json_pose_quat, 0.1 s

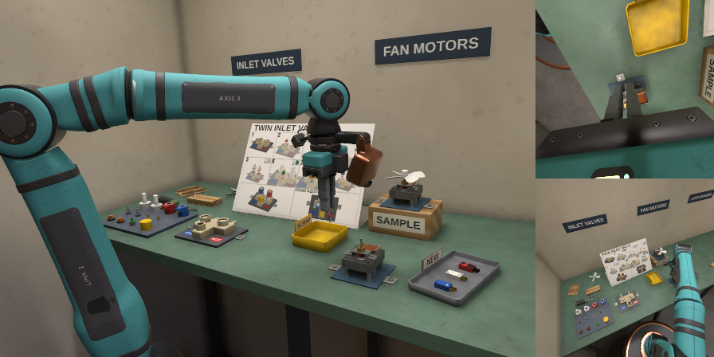R 399 -236 137, 1 1 -100, 100 5 1, 8. Camera -300 -704 411, 72 65 -24, 66 -75 -7
{"arm": {"position": [0.399, -0.236, 0.137], "rotation": [0.000, -0.691, -0.723, -0.007], "gripper": 0.008}}

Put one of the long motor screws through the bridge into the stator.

{"arm": {"position": [0.387, -0.288, 0.109], "rotation": [-0.001, -0.675, -0.738, -0.003], "gripper": 0.000}}
